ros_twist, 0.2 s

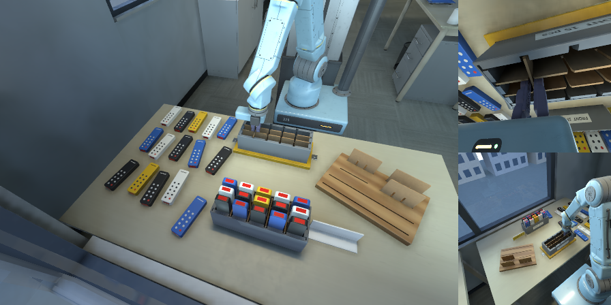R 422 -140 80, 1 0 -100, 0 100 0, 7. Base. Camera 999 -17 624, -61 -26 -75, -33 94 -5

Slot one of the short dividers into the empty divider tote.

twist: {linear: {x: -0.002, y: 0.009, z: 0.003}, angular: {x: 0.00, y: 0.00, z: 0.00}}
gripper: {position: 0.017}
cmd_vel: {linear: {x: 0.000, y: 0.000}, angular: {z: 0.00}}
